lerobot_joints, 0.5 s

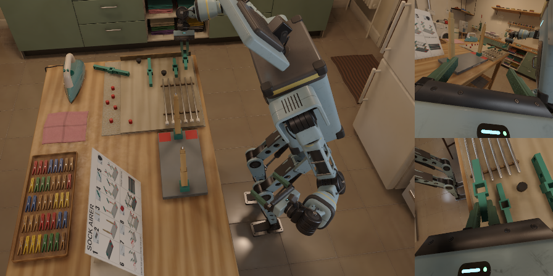R joints 101 82 -88 76 -49 83 -101, 433 -510 105, 3 64 -77, 100 -4 0, 16. L joints -5 17 69 119 -46 101 -64, 214 422 186, 56 -83 -1, -83 -56 0, 110. Torso joints 418. Base. Camera 550 1196 1384, -10 -65 -76, -99 13 2
{"right_j1.pos": 101.4, "right_j2.pos": 82.4, "right_j3.pos": -87.9, "right_j4.pos": 76.0, "right_j5.pos": -49.0, "right_j6.pos": 83.4, "right_j7.pos": -100.8, "right_grip.pos": 14, "left_j1.pos": -5.3, "left_j2.pos": 17.1, "left_j3.pos": 68.9, "left_j4.pos": 118.6, "left_j5.pos": -46.0, "left_j6.pos": 100.6, "left_j7.pos": -63.7, "left_grip.pos": 100, "t1.pos": 418.1, "forward.pos": 0.0, "left.pos": 0.0, "turn_left.pos": 0.0}

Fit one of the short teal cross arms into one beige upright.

{"right_j1.pos": 106.3, "right_j2.pos": 86.6, "right_j3.pos": -80.4, "right_j4.pos": 102.5, "right_j5.pos": -53.8, "right_j6.pos": 72.7, "right_j7.pos": -66.9, "right_grip.pos": 0, "left_j1.pos": -5.3, "left_j2.pos": 17.2, "left_j3.pos": 68.9, "left_j4.pos": 118.6, "left_j5.pos": -46.0, "left_j6.pos": 100.6, "left_j7.pos": -63.7, "left_grip.pos": 100, "t1.pos": 418.0, "forward.pos": 0.0, "left.pos": 0.0, "turn_left.pos": 0.0}
